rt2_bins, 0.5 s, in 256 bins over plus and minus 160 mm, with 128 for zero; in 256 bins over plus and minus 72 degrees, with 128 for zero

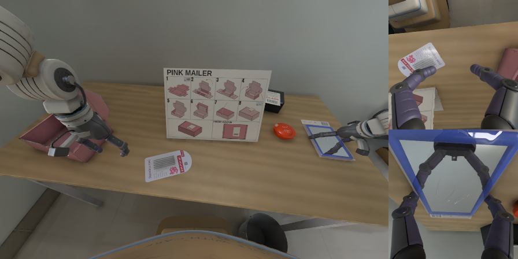R 469 -608 15, 42 -6 -91, 14 99 0, 119, tips 0 -71 147, 0 65 147. L 316 253 151, 0 0 -100, 17 99 0, 60, tips 0 38 138, 0 -38 139. Base. Head 0 49. Camera 104 -1 503, 65 0 -76, 0 -100 0

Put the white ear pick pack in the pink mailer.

0 126 131 193 128 128 129 44 128 128 128 128 128 128 128 128 128 128 128 128 133 128 128 128 128 128 128 128 128 128 128 128
